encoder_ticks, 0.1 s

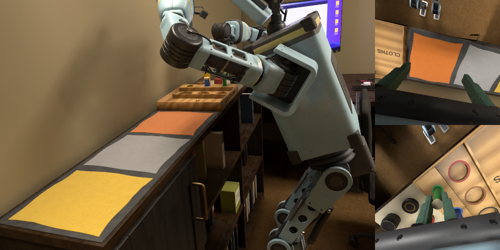R joints 124 58 -82 126 107 -101 95, 371 -244 90, -1 0 -100, 41 91 -1, 19. L joints 141 41 -75 104 122 -116 73, 384 197 259, 0 0 -100, 0 100 0, 110. Torso joints 448. Base. Camera -106 1345 429, 38 -86 -33, -92 -37 -10
3463,2705,1115,3486,3268,897,3131,19,3650,2515,1191,3229,3440,733,2880,110,448,0,0,2048

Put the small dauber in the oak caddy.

3454,2708,1112,3491,3258,904,3131,17,3650,2515,1191,3229,3440,733,2880,110,448,0,0,2048
